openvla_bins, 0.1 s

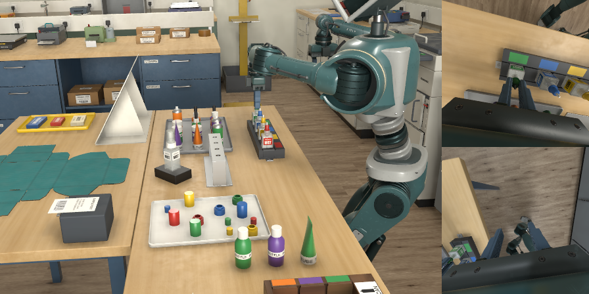R 420 -308 2049, 2 93 36, 99 -7 13, 52. L 142 -166 1926, 2 93 36, 6 36 -93, 15. Base. Camera 650, -2 -93 -36

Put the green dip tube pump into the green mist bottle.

128 128 128 128 128 128 121 128 128 128 128 128 128 61 128 128 128
